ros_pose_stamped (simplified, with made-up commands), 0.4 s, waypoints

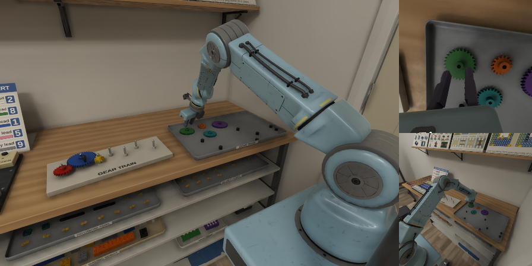R 746 25 53, 37 13 -92, 35 -94 0, 28. Camera -67 413 455, 79 -42 -45, -47 -88 1
pose: {position: {x: 0.7462, y: 0.0249, z: 0.0534}, orientation: {x: -0.964, y: -0.173, z: -0.197, w: 0.034}}
gripper: {position: 0.0277}

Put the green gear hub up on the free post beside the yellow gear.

pose: {position: {x: 0.7524, y: 0.0309, z: 0.0301}, orientation: {x: -0.964, y: -0.173, z: -0.198, w: 0.034}}
